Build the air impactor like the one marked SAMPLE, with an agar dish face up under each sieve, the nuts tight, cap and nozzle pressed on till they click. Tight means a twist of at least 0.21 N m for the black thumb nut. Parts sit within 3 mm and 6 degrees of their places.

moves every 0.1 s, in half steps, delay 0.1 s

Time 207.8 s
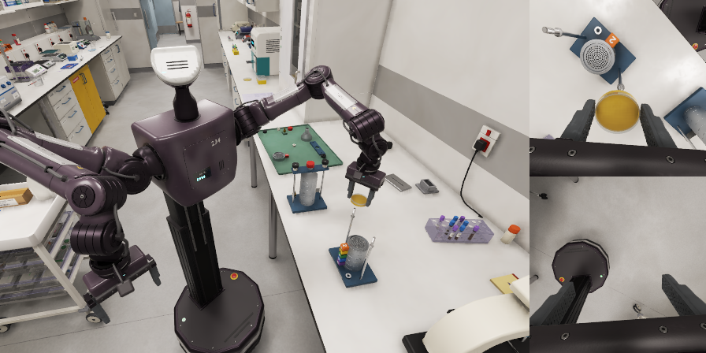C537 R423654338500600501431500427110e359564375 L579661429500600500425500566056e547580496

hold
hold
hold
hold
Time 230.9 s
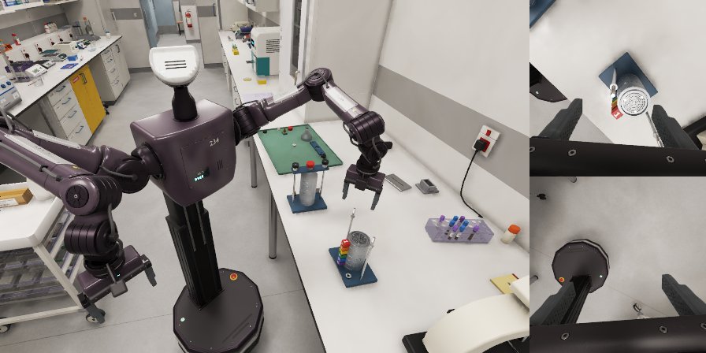C537 R419654337500600500430500428110e356564375 L578662427500600500583500444088e547581494

B491510510
B485518517
B479525524
B473532531
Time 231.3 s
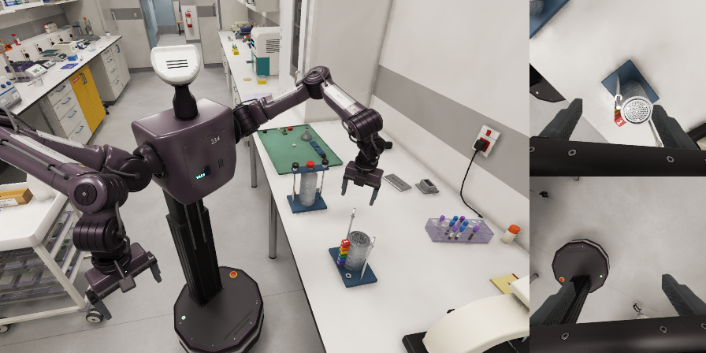C537 R424655343500600501433501426110e361564381 L580662438500600501585500448088e546581509

B467537537
B463541541
B460545545
B457548547
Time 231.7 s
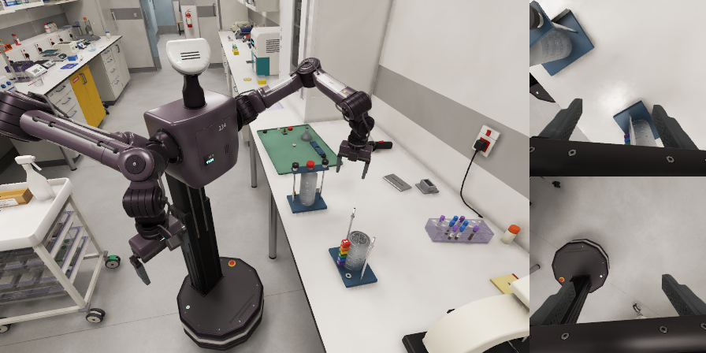C537 R439654367500600500442500419110e372564398 L582662480500600500591500458088e540581547

B455549549
B454550551
B455550551
B457548549
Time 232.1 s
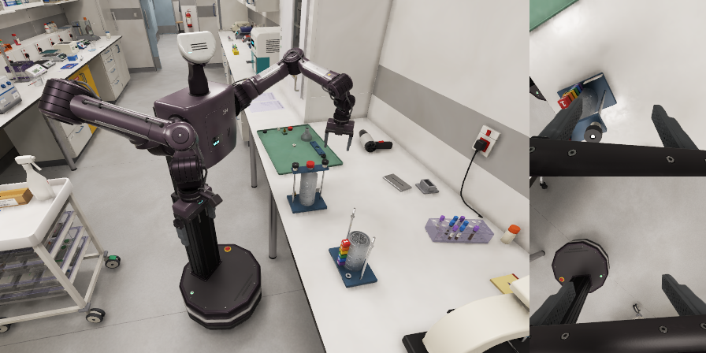C537 R454654399500600500455500411110e383564419 L578662533500600500596500472088e525581593

B459546546
B462543543
B466539538
B470533533
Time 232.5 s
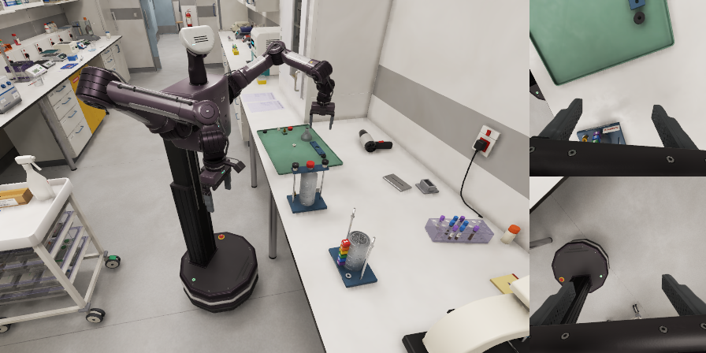C537 R462654431500600500468500405110e390564439 L567662580500600500599500486088e508581630

B476527527
B482521521
L500498494 B488514514
B494507507
